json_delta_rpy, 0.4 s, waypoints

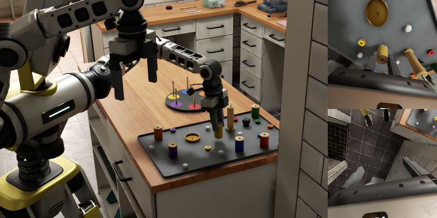R 404 5 432, 0 0 -100, 0 100 0, 110. L 315 522 69, 14 1 -99, -3 100 1, 29. Base. Camera 1071 -747 848, -56 71 -43, 80 60 -5

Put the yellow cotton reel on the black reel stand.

{"right": {"position": {"x": -0.1, "y": 0.0, "z": 0.0}}, "left": {"position": {"x": -120.5, "y": 74.6, "z": 35.6}, "rotation": {"roll": -0.2, "pitch": 0.3, "yaw": -9.4}, "grip": 0.23}, "base": {"forward": -0.1, "left": 0.0, "turn_left": 0.0}}
